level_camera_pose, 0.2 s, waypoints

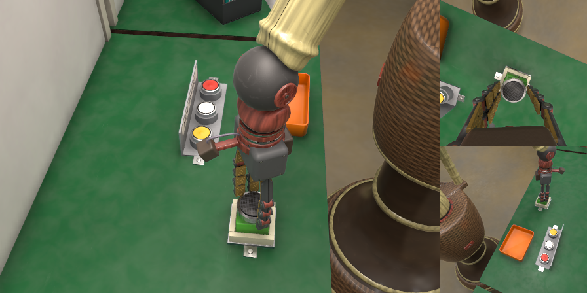R 50 659 443, -1 100 0, 31 0 -95, 64. Camera 738, -1 76 65, 100 1 0
R513665361499600500531500405064

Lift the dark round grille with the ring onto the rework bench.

R512664361499600500531500405072
